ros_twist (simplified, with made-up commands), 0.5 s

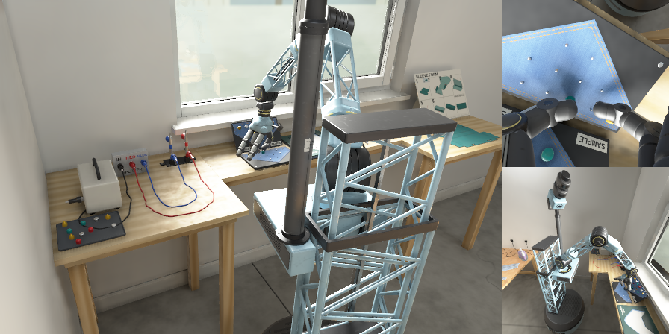R 725 7 32, -2 5 -100, -54 84 5, 20, tips 0 -23 157, 30 122 160, 0 21 160, -30 123 158. Base. Camera -785 579 773, 84 -29 -46, -31 -95 3

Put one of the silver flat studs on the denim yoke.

twist: {linear: {x: 0.000, y: -0.001, z: 0.007}, angular: {x: 0.00, y: 0.00, z: 0.00}}
gripper: {position: 0.020}
thumb: {thumb_x: 0.000, thumb_y: 0.006, thumb_z: -0.004}
index: {index_x: 0.000, index_y: 0.007, index_z: -0.006}
middle: {middle_x: 0.000, middle_y: 0.000, middle_z: 0.000}
ring: {ring_x: 0.000, ring_y: 0.000, ring_z: 0.000}
cmd_vel: {linear: {x: 0.000, y: 0.000}, angular: {z: 0.002}}
